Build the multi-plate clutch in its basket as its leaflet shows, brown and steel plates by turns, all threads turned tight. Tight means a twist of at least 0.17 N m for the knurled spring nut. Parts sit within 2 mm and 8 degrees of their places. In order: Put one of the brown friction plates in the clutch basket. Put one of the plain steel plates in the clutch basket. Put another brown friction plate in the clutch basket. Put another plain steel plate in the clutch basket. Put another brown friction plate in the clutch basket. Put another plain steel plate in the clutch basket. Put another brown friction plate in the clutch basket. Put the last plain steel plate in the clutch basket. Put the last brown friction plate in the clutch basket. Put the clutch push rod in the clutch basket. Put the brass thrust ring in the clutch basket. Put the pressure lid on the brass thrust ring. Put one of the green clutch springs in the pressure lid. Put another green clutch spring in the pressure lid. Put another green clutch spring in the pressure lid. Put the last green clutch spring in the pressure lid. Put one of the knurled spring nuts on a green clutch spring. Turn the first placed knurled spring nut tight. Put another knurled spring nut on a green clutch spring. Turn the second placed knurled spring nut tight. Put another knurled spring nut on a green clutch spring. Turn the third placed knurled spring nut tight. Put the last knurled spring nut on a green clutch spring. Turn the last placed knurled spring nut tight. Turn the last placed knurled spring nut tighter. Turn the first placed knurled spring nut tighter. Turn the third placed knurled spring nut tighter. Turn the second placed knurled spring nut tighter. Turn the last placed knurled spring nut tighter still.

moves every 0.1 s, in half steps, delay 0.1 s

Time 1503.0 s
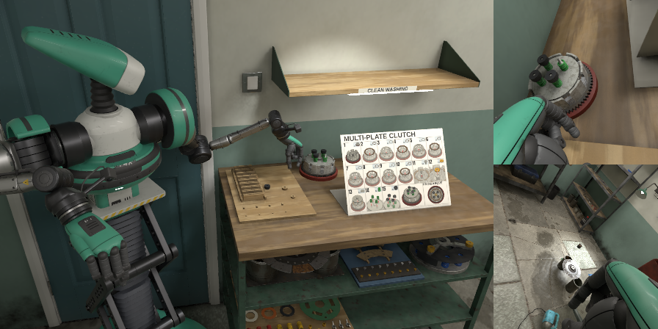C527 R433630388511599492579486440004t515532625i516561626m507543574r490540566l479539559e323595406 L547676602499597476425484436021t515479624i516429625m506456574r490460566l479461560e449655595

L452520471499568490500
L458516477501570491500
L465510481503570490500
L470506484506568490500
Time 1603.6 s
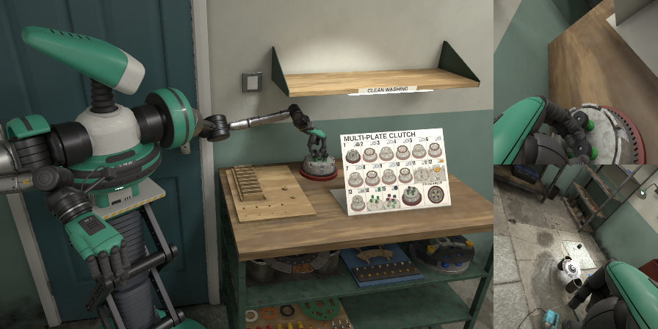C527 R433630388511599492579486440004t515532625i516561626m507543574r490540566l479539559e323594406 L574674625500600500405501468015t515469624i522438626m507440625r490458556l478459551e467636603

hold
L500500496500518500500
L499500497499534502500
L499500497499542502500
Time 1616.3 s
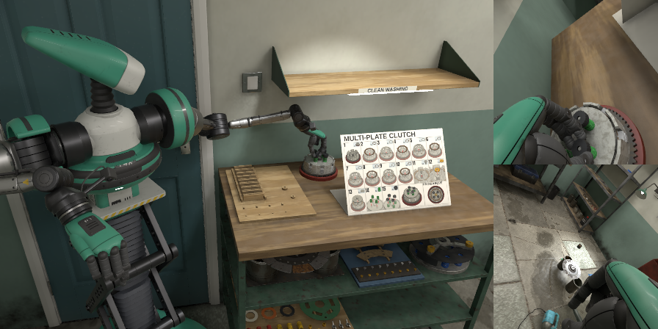C527 R433630388511599492579486440004t515532625i516561626m507543574r490540566l479539559e323594406 L574674624500600500407500463013t521468624i523439625m504441625r490457556l478459551e467634604

hold
Lt495466484
L501498498499506502500
L501498498499518502500t494466483e502490504
L499498497500528500500
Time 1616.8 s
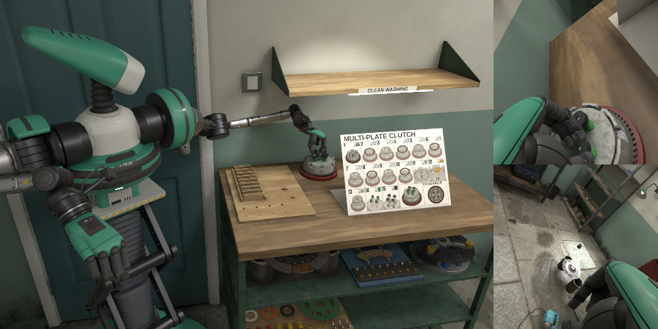C527 R433630388511599492579486440004t515532625i516561626m507543574r490540566l479539559e323594406 L574674624500600500406500465013t521468624i523439625m505441625r490457556l478459551e467635604

L499498497500534500500t492466484m500514493
L499498497500534500500
L500498500500534500500
L500498500500526500500t491468484m502517492
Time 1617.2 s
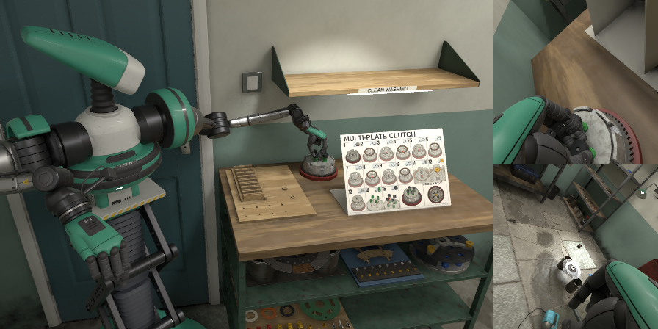C527 R433630388511599492579486440004t515532625i516561626m507543574r490540566l479539559e323594406 L574674624500600500401500488011t521466623i523440624m504440625r490457556l478459551e468633604

L500498500500514500500
Lt488468484i498515494
Lm499516492
hold
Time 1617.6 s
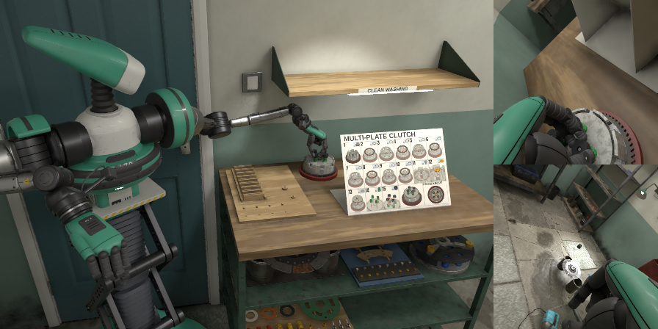C527 R433630388511599492579486440004t515532625i516561626m507543574r490540566l479539559e323594406 L574674624501600500400501497012t524467624i525441624m507440625r490457556l478459551e468633604

L500500500t494481493i498508497m500509496
Lt500499500i499500500m501501500
L499500502t501501500i500498500m501499500
Lt499501500i500498500m501498500
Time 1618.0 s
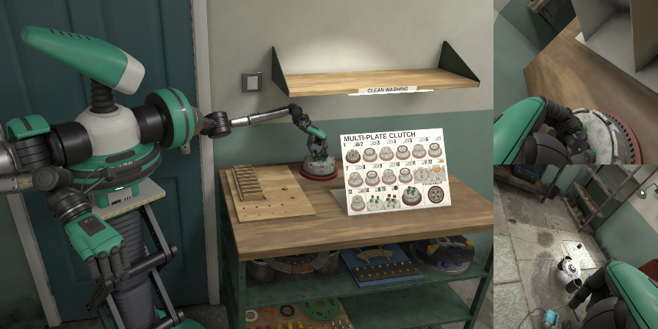C527 R433630388511599492579486440004t515532625i516561626m507543574r490540566l479539559e323594406 L574674624500600500400500497014t525468624i525440625m506439626r490457556l478459551e469633604

Lt499502500i500498500m501498500
Lt498503500i500498500m501497500
Lt498504500i500497500m501495500
L501498498t497505500i499495500m501493500r500501502l500501501
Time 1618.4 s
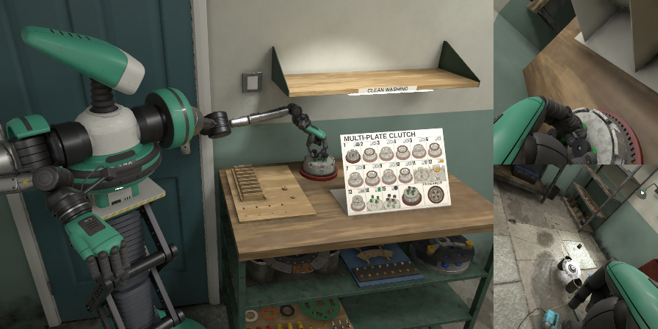C527 R433630388511599492579486440004t515532625i516561626m507543574r490540566l479539559e323594406 L574674624500600500400500497019t524471624i525436625m506437625r490457556l478459551e469633604

L501496498t495503500i499495500m501492500r500502504l500501503
L501494498t494501500r501503505
L500490500t495500501i499500501m500495501r500501506l501501505
L502484501t497500501
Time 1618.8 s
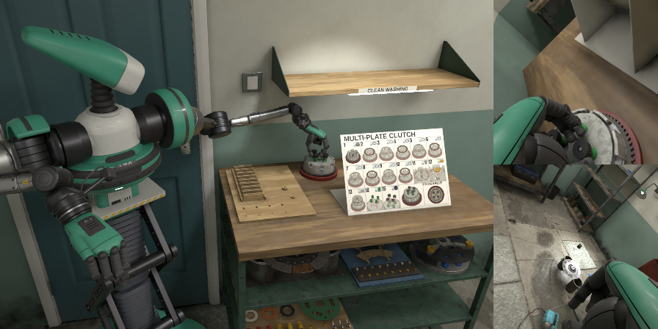C527 R432630388511599492579486440004t515532625i516561626m507543574r490540566l479539559e323594406 L574673624500600500400500497028t518474624i524431625m507431625r490460560l478460554e469633604

L503478502500494500500t498500500m499500500r500500504l500500503
L508478510500474500500m499503500l500500502
L518482520500444500500r500500502
L527490528500418500500m500502500r500500501
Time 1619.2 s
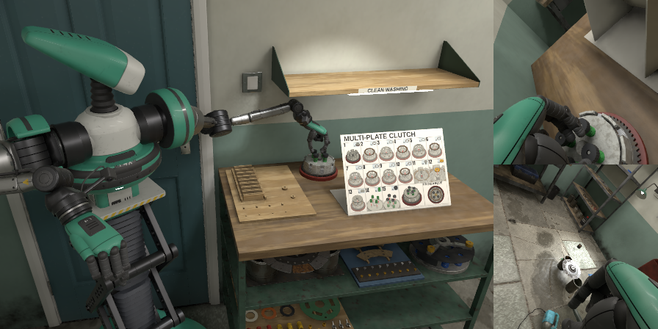C527 R433630388511599492579486440004t515532625i516561626m507543574r490540566l479539559e323594406 L575669626500600500401500485028t516474624i524432626m506430625r490460565l478460558e469632604

L534496532500404500500l501500501e548466487
L536502533500402500500e562456474
L533506531503410499500e574450463
L522508525503432499500
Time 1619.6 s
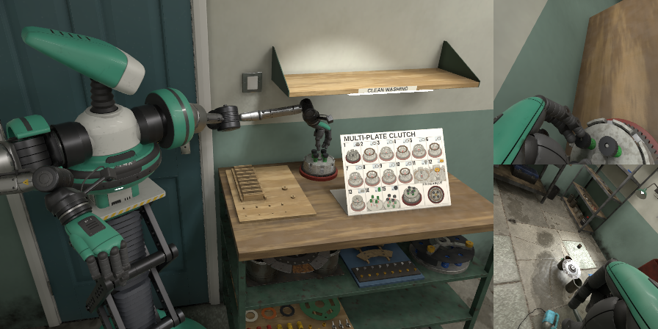C527 R433630388511599492579486440004t515532625i516561626m507543574r490540566l479539559e323595406 L582669632500600499431499427027t516474624i524432626m506431625r490460566l479461559e478625601

L511510516503460499500
L504514509503484499500
L502514504
L499514502500502500500
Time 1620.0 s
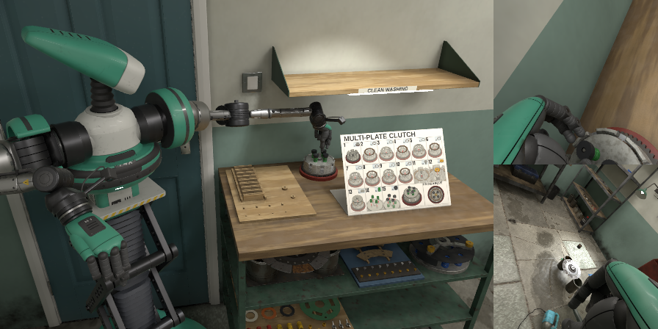C527 R433630388511599492579486440004t515532625i516561626m507543574r490540566l479539559e323594406 L584671635500600500452500412027t516474624i524432626m506432625r490460566l479461559e488619595

L500512500500504500500
L500510500
L501504498500502500500
hold
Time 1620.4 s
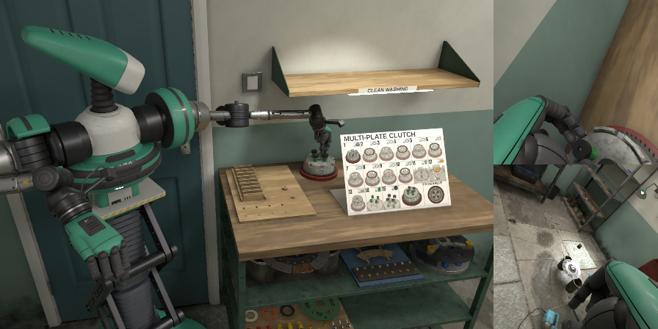C527 R433630388511599492579486440004t515532625i516561626m507543574r490540566l479539559e323594406 L584674635500600500451500413027t516474624i524432626m506432625r490460566l479461559e488620595

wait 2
Lt499496500i500506500m500505500
hold
Lt500496500i500507500m500505500
Lt500501500i500507500m500505500
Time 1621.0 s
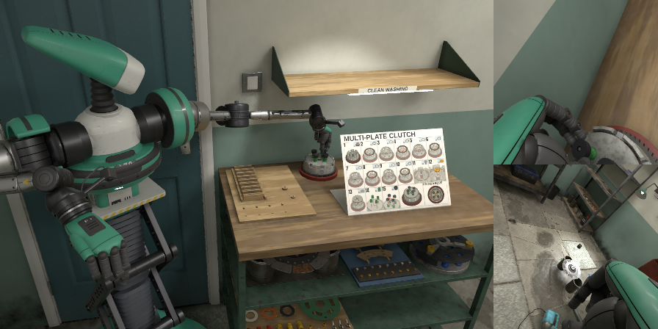C527 R433630388511599492579486440004t515532625i516561626m507543574r490540566l479539559e323594406 L584674635500600500450500413020t515472624i524437626m506436625r490460566l479461559e488620595

Lt500499500i500503499m500501500
Lt501486496i499508497m500506497r500500499l500500499
Lt503471489i497514494m499512494r500500497l500500497
Lt505462482i496519492m499517491
Lr500500497l501500498
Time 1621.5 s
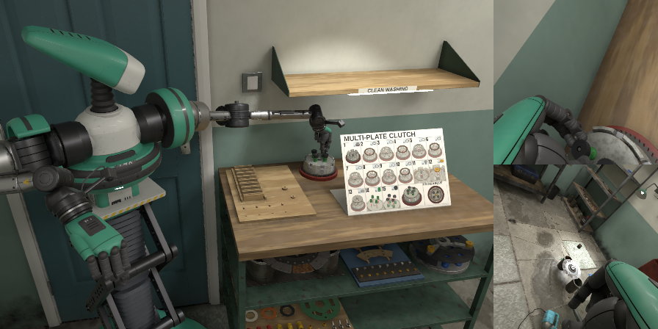C527 R433630388511599492579486440004t515532625i516561626m507543574r490540566l479539559e323594406 L584674635500600500450500413015t515469624i524440626m506438625r490460564l479460557e488620595

Lt504464483i497520491m500518491r500500497l501499498
Lt503470487i498517493m500515493l501499498
Lt502474490i497514495m499512495r500500497l500500498
Lt502470488i496515494m498514494l500500498
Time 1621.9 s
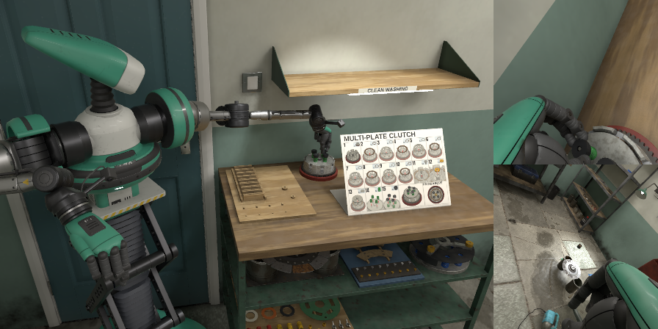C527 R433630388511599492579486440004t515532625i516561626m507543574r490540566l479539559e323594406 L584674635500600500450500413015t516469624i525440625m507438625r490460561l479460554e488620595

Lt503467485i496518493m499516493r500499497l500500498
L500498500500502500500t502473489i497515494m500513494l500499498
L500498500500514500500t502472489r500499498
L500498500500528500500t503469486i496517493m500514493l500499499
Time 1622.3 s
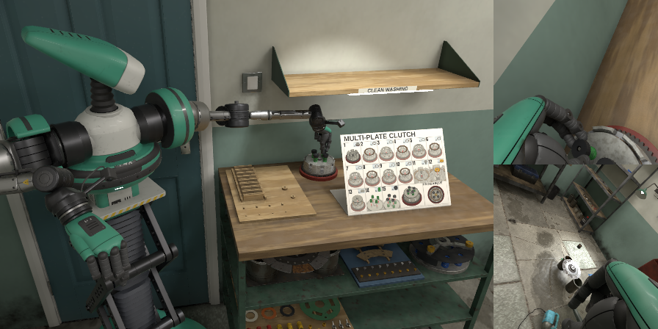C527 R433630388511599492579486440004t515532625i516561626m507543574r490540566l479539559e323594406 L584674635500600500449500414015t516469624i524440626m505439625r490459558l479459552e488620595

L500498500500536500500t503465484i496519492m500516492r499499499
L500498500500540500500t502464483i496520492m500517492
L499498502500540500500i497521491r499499499
L500498500500538500500m499515493r500499499
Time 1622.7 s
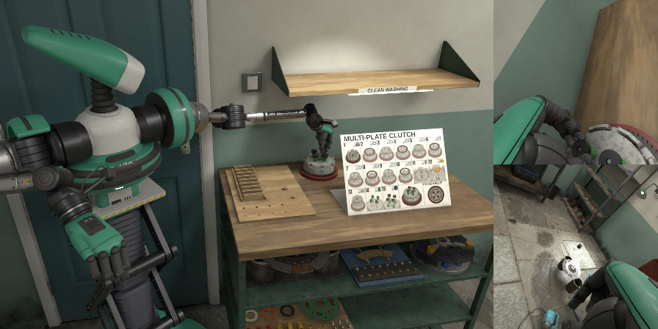C527 R433630388511599492579486440004t515532625i516561626m507543574r490540566l479539559e323594406 L584674635500600500429500430015t519469624i522439626m507440625r490458557l478458551e484623598

L498498499500524500500
L498498499498510499500t497464482
hold
hold
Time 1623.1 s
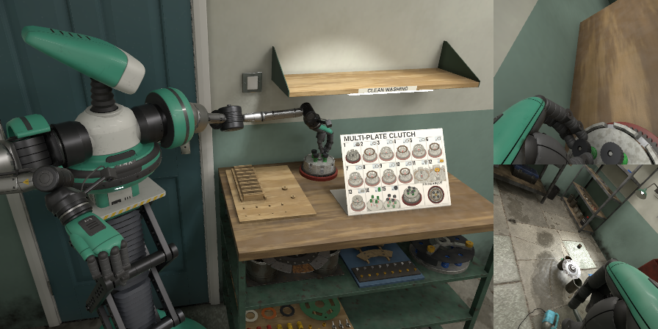C527 R433630388511599492579486440004t515532625i516561626m507543574r490540566l479539559e323594406 L584674635500600500420500441014t520469624i525440626m506440625r490457556l478458551e482625599

Lt496464483
hold
hold
L499498497t495464482
hold
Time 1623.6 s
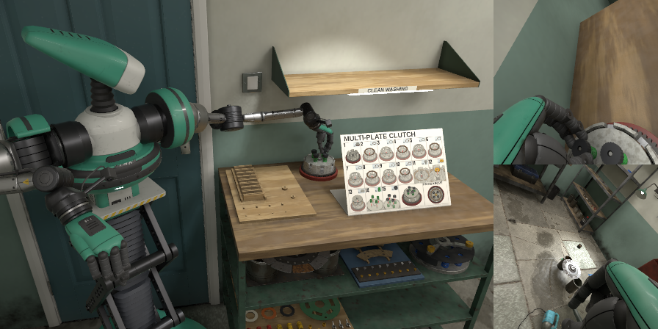C527 R433630388511599492579486440004t515532625i516561626m507543574r490540566l479539559e323594406 L584674635500600500420500440014t520469624i525440626m506440625r490457556l478458551e482625599

hold
Lt495465483i495520491
hold
L498498499500508500500
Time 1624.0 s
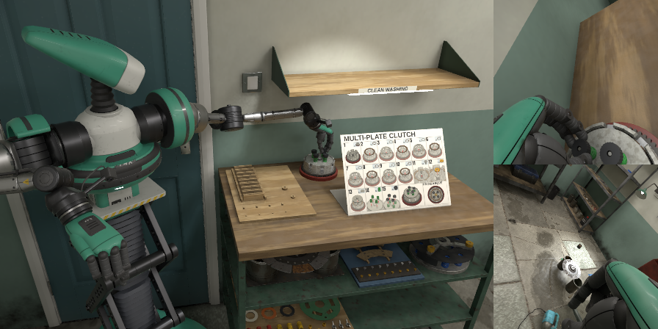C527 R433630388511599492579486440004t515532625i516561626m507543574r490540566l479539559e323594406 L584674635500600500420500440014t519468624i525440626m506440625r490457556l478458551e482625599

L499498497500520500500
L499498497500530500500
L498498499500534500500
L498498499500536500500t495465483i498521491m500516492
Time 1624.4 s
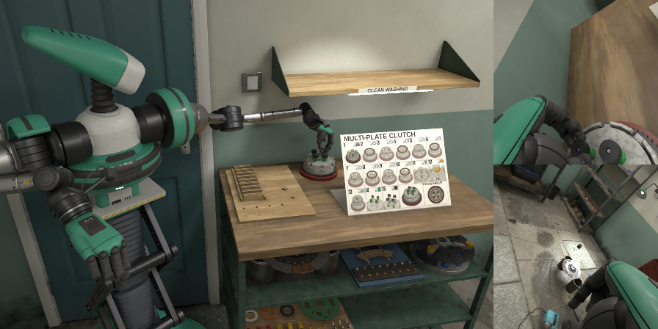C527 R433630388511599492579486440004t515532625i516561626m507543574r490540566l479539559e323594406 L584674635500600500413500450014t517468624i522439626m506439625r490457556l478458551e481625599

L498498499500536500500
L498498499500528500500
L498498499500516500500
hold
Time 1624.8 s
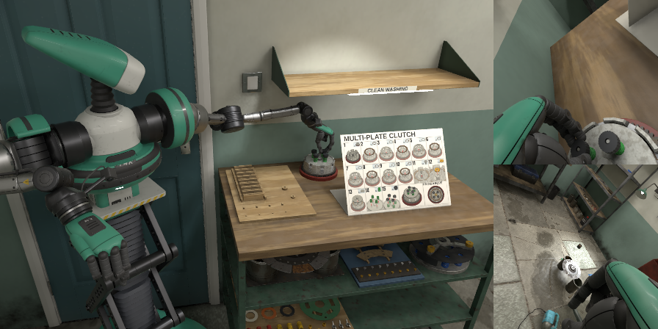C527 R433630388511599492579486440004t515532625i516561626m507543574r490540566l479539559e323594406 L584674635501600500404501471015t517468624i522439626m507439625r490457556l478458551e482625599

Lt494465483
hold
Lt496480493i499512496m499509496
L497498501t500498500i500501500m500501500
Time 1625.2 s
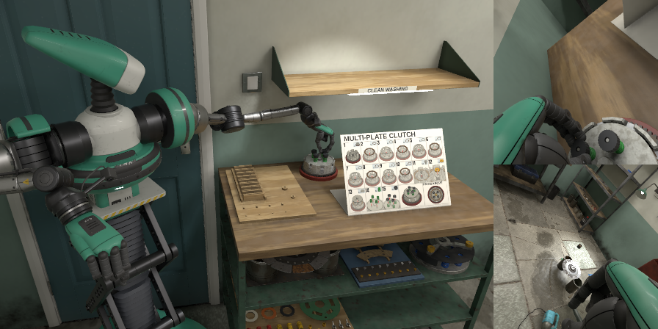C527 R433630388511599492579486440004t515532625i516561626m507543574r490540566l479539559e323594406 L584674635501600500404501473015t517469624i522439626m507439625r490457556l478458551e482625598

Lt500501500i500499500m500499500
L499498502t500501500i500499500m501499500
Lt499501499i499499499m500498499
Lt499502499i499498499m500498499
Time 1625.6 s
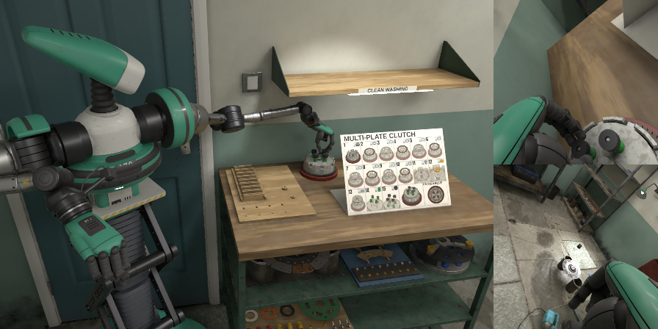C527 R433630388511599492579486440004t515532625i516561626m507543574r490540566l479539559e323594406 L584674635501600500404501474019t518471624i523437626m507437626r490457556l478458551e482625598

Lt498505500i500494500m500494500r500502502l500501502
Lt498504500i501495500m500496500r500503503l500502504
L500500500499498502500t498502501i501498500r500501506l500501503
L500500500500492500500t499499500r500500504l501501505
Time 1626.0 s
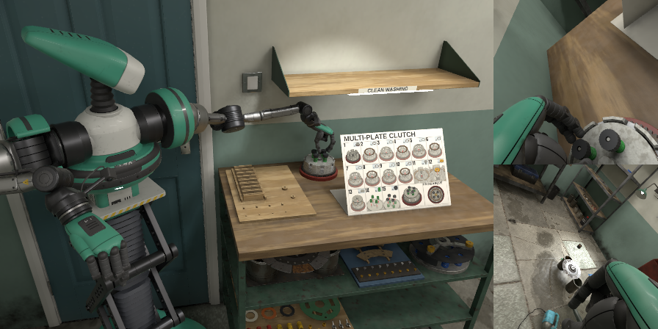C527 R433630388511599492579486440004t515532625i516561626m507543574r490540566l479539559e323594406 L584674635501600500403501474028t517475624i522432626m507432625r490459558l478460553e482625598

L500498500500480500500t499499500i501501500m500501500r500500503
L498498499500464500500r500500502l501501504e489498510
L498500499500438500500r500500502l500500502
L500502500500416500500r500500502
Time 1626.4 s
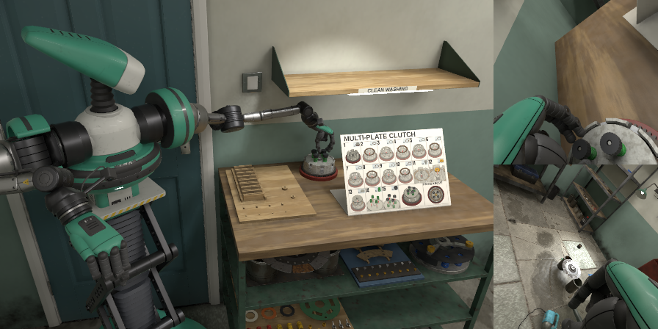C527 R433630388511599492579486440004t515532625i516561626m507543574r490540566l479539559e323594406 L584673635500600500408500460028t515475624i524432626m507432625r490460563l479461558e481625599

L504500498500404500500r500500502
L503498499501414498500
L500494500503450499500r500500501
L499496502500486500500
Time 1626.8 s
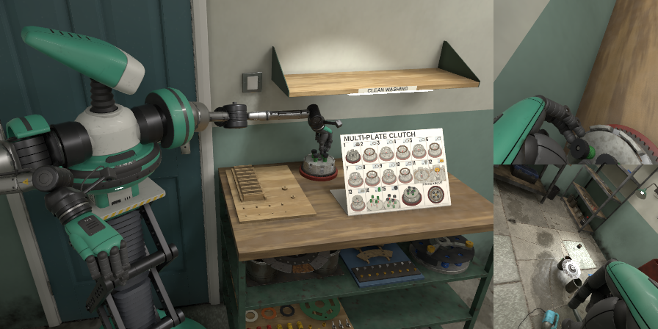C527 R433630388511599492579486440004t515532625i516561626m507543574r490540566l479539559e323594406 L584674635500600500448500415027t515475624i524432626m507432625r490460565l478461559e487621595

hold
hold
L500500500500500500500
hold
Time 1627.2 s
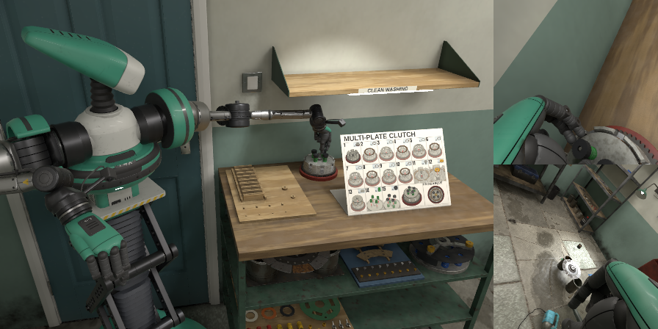C527 R432630388511599492579486440004t515532625i516561626m507543574r490540566l479539559e323594406 L584674635500600500453500412027t515475624i524432626m507432625r490460566l478461559e488620595

hold
hold
Li500502500
Lt500496501i500506500m500504501
hold
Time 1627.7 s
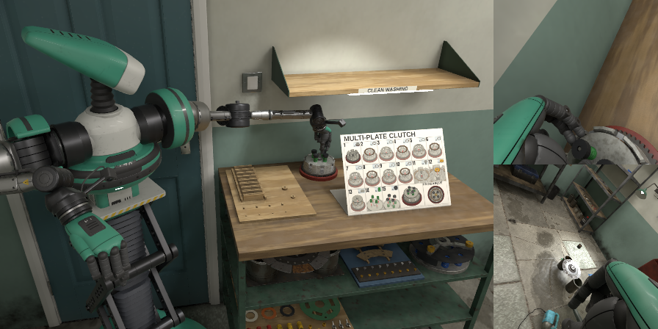C527 R433630388511599492579486440004t515532625i516561626m507543574r490540566l479539559e323594406 L584674635500600500453500412027t515475624i524433626m507432625r490460566l479461559e488620594

Lt500495500i500506500m500505500
Lt500499500i500502500m500506500
Li500501499m500503499
Lt501487497i499507498m499505498r500500499
Lt502472490i498514495m499511494r500500497l500500498
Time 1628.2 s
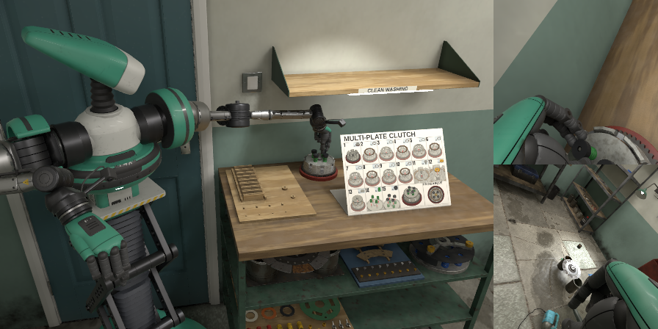C527 R433630388511599492579486440004t515532625i516561626m507543574r490540566l479539559e323594406 L584674635500600500453500412019t515472625i524438626m507438626r490460566l479461559e489620594

Lt503470488i497515495m499512494l501500497
Lt503470488i497515495m499513494r500500497
Li497516494r500500497l501499498
Lr500500497l501499498
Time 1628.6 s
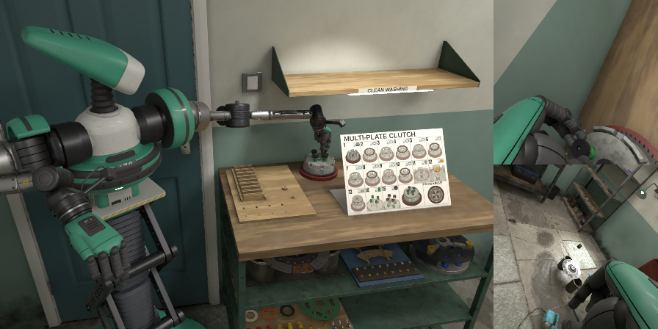C527 R433630388511599492579486440004t515532625i516561626m507543574r490540566l479539559e323594406 L584674635500600500453500412016t514469624i524438626m505438625r490460562l479461556e488620594

Lt505472489r500500497l500500498
Lr500500497l500500498
hold
L500498500500504500500r500499498l500499498
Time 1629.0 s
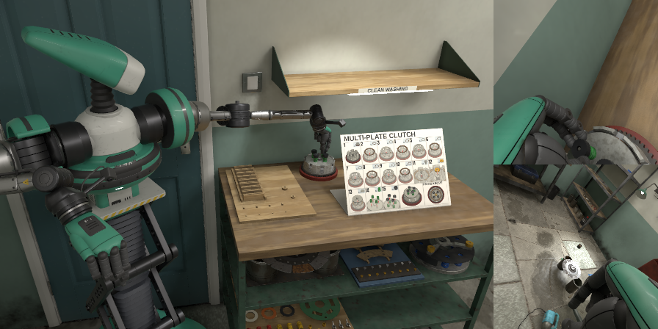C527 R433630388511599492579486440004t515532625i516561626m507543574r490540566l479539559e323594406 L584674635500600500453500412016t514469624i524439625m505439625r490460559l479460554e488620594

L500498500500518500500
L500500500500532500500
L500498500500538500500r499499499l500499499e477510519
L498498499500538500500
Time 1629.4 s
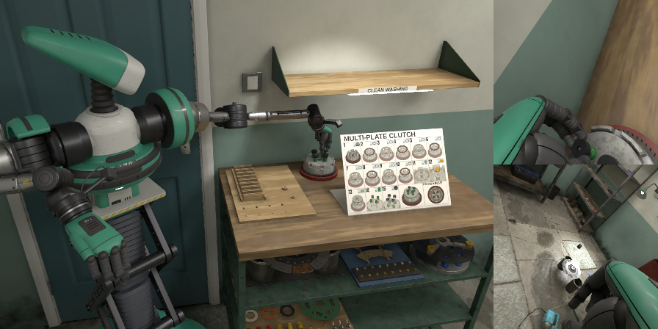C527 R433630388511599492579486440004t515532625i516561626m507543574r490540566l479539559e323594406 L584674635500600500440500420015t516469625i524439626m505440625r490459557l478459552e486622596

L501498498500538500500
L501498498500534500500t500471488i496517494m501511495r500498499l500500499
L500498500500520500500t499470487m501511494
Lt499467485i496520492m501513493
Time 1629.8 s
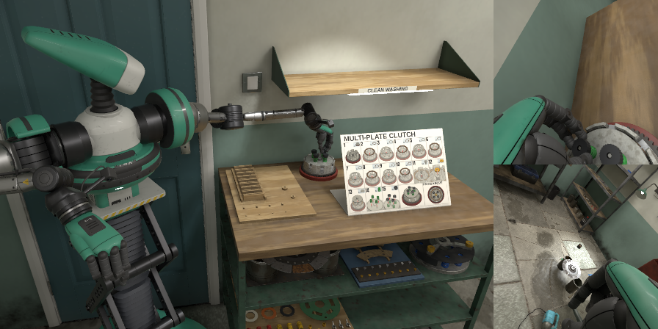C527 R433630388511599492579486440004t515532625i516561626m507543574r490540566l479539559e323594406 L584674635500600500422500437014t519468624i524438626m505440625r490457556l478458551e482623599

Lt499464483i496522491m500515493
Lt498464482i496523490m500515492
L501498498500506500500
L501498498500520500500m501515492
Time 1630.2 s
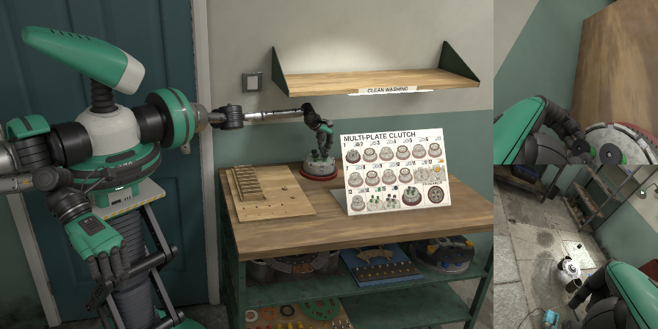C527 R433630388511599492579486440004t515532625i516561626m507543574r490540566l479539559e323594406 L584674635500600500421500438014t518468624i522438626m504440625r490457556l478458551e482624599

L501498498500532500500t498464482
L501498498498538499500
L501498498498538499500
L499498497500538500500t494465483
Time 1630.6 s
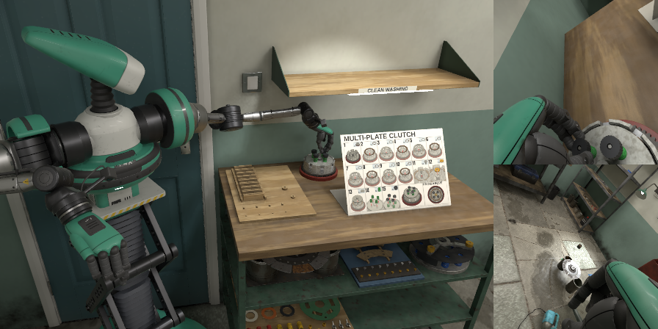C527 R433630388511599492579486440004t515532625i516561626m507543574r490540566l479539559e323594406 L584674635500600500410500457013t521467624i521437626m504442625r490457556l478458551e481625599

L500498496500534500500
L500496496500522500500t490466483i499525490
hold
Lt487466483i502527489
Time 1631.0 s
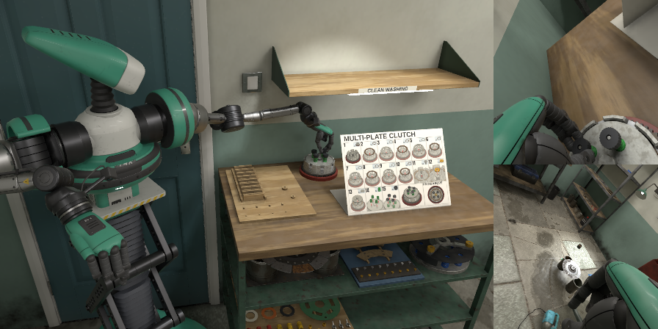C527 R433630388511599492579486440004t515532625i516561626m507543574r490540566l479539559e323594406 L584674635501600500403501475012t523466624i516436626m504443624r490457556l478458551e482625599

Lt486466483i505528488
Lt492476490i505522492m501509495
L500496496t497494498i501505499m501502499
Lt500501500i497499500m500499500
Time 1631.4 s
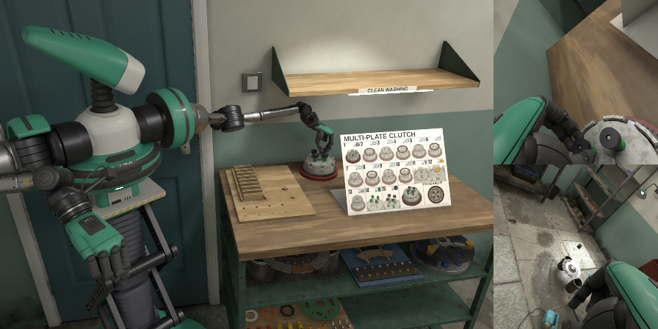C527 R433629388511599492579486440004t515532625i516561626m507543574r490540566l479539559e323594406 L584674635501600500403501475012t523466624i520436626m503443624r490457556l478458551e482625599

L502498497t499501500i496498500m500498500
Lt499502500i498498500m500498500
L500498496t499502500i499498500m500497500
Lt496505500i501496499m501493500r500502504l500501503
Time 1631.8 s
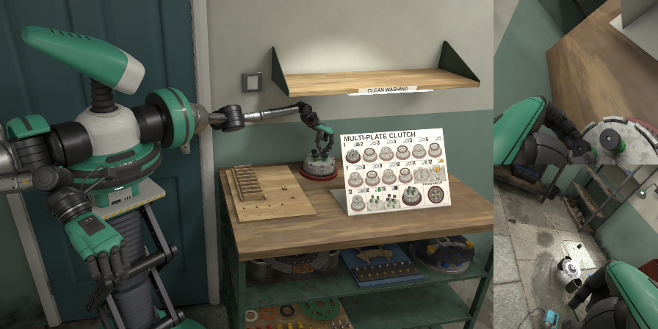C527 R432630388511599492579486440004t515532625i516561626m507543574r490540566l479539559e323594406 L584674635501600500403501475019t524470624i516433626m503439625r490457556l478458551e482624598

Lt494505500i504498499m501492500r500501503
Lt494503500i506501499m503493500r500502507l501502506
Lt495501500m502498500r500500504l501501504
Li503501500r500500504l500500503
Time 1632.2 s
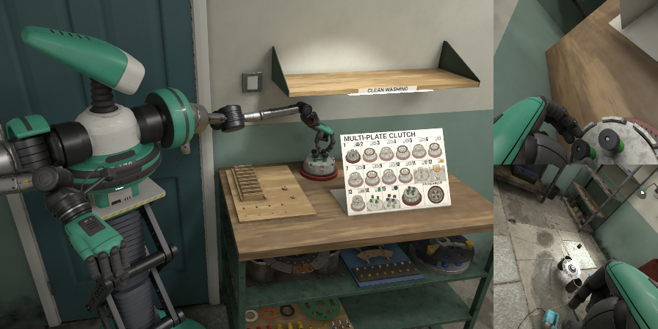C527 R432630388511599492579486440004t515532625i516561626m507543574r490540566l479539559e323594406 L584674635501600500403501475028t518474624i521431625m505431625r490459561l478460556e482624599

Li502500500r500500502l500500502
Lr500500502
Li501500500
Lr500501501l501500501
L500492500r500501501
L500484500
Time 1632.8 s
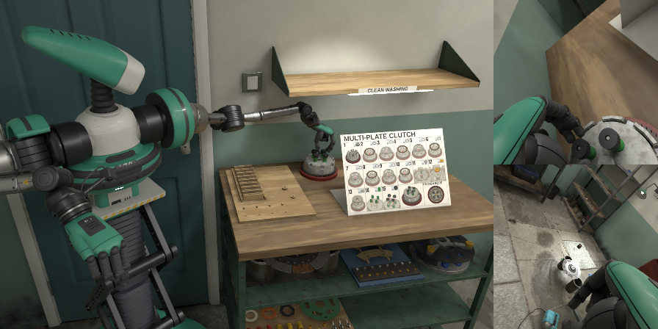C527 R433630388511599492579486440004t515532625i516561626m507543574r490540566l479539559e323594406 L584674635500600500403500475028t516474624i524432625m506432625r490459565l479461559e482624599

L501478498500498500500r500500501
L499476497500496500500
L500480488500484500500
L500486477500468500500
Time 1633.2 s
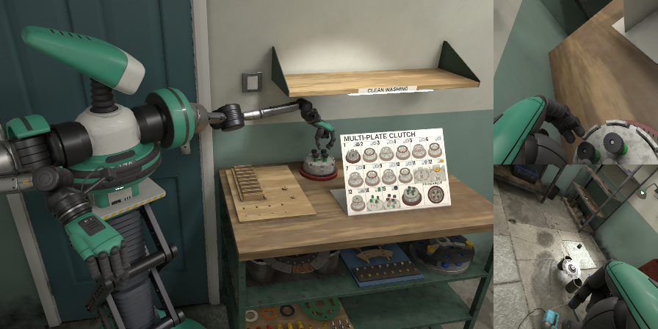C527 R433630388511599492579486440004t515532625i516561626m507543574r490540566l479539559e323594406 L584669634500600500404500473028t515474624i524432625m506432625r490460566l479460559e482624599

L501492468500456500500e487500511
L502496466500452500500
L501502468500454500500
L501506471500458500500
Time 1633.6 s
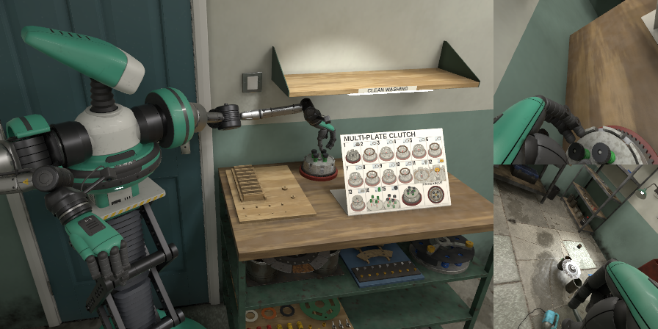C527 R433630388511599492579486440004t515532625i516561626m507543574r490540566l479539559e323594406 L584668628500600500417501445028t515474624i524432625m506432625r490459566l479460559e479624601

L501510479500470500500
L502514489500486500500
L499518497
L500518500497502501500
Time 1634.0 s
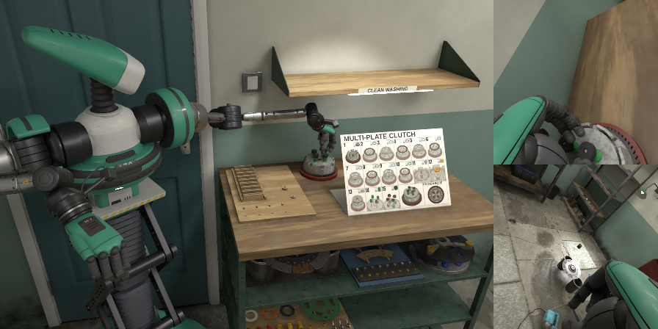C527 R433630388511599492579486440004t515532625i516561626m507543574r490540566l479539559e323594406 L584671624500600501428501431028t515474624i524432625m506432625r490459566l479460559e481624600

L500514500
L500510500500504500500
L500506500
hold
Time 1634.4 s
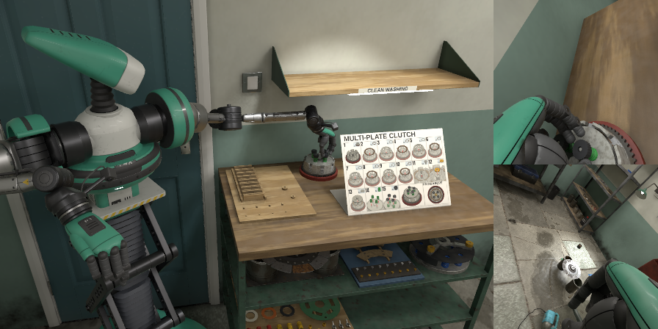C527 R433630388511599492579486440004t515532625i516561626m507543574r490540566l479539559e323594406 L584673624500600500426500433028t515474624i524432625m506432625r490459566l479460559e481625600

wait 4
L500500500
hold
hold
hold
Lt500496500i500504500m501504500
hold
Li500504500m500504500
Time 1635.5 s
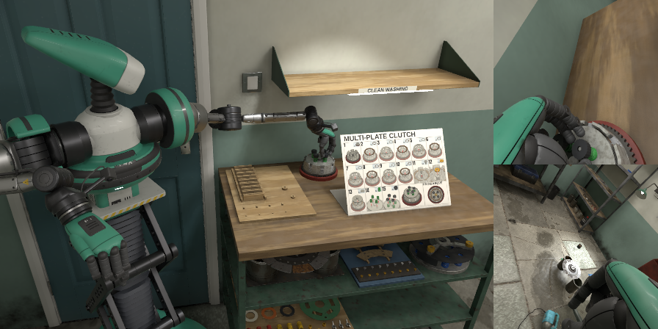C527 R433630388511599492579486440004t515532625i516561626m507543574r490540566l479539559e323594406 L584674624500600500426500433026t516473624i524433625m506433625r490459566l479460559e480625600

Lt499502500i500504500m500504500
Li500504500m500504500
Li500505500m500499500
Lt501490498i499504498m500503498r500500499
Lt502476493i498510496m499510496r500500497l500500498
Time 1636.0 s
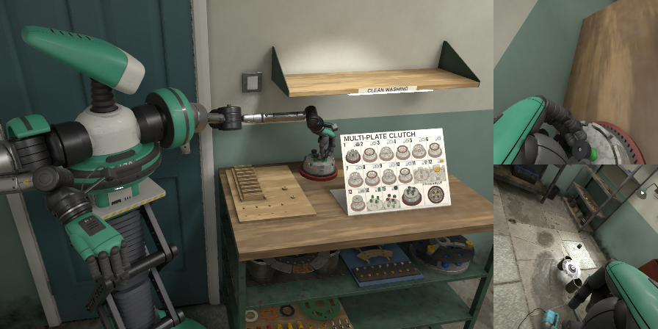C527 R433630388511599492579486440004t515532625i516561626m507543574r490540566l479539559e323594406 L584674625500600500426500433021t515473624i524439626m506437625r490460566l479460559e481625600

Lt503469488i497514494m499514494
Lt502476492i498512496m499511496r500500497l501500497
Lt502476491i498513495m500512495r500500497
Lr500500497l501499498
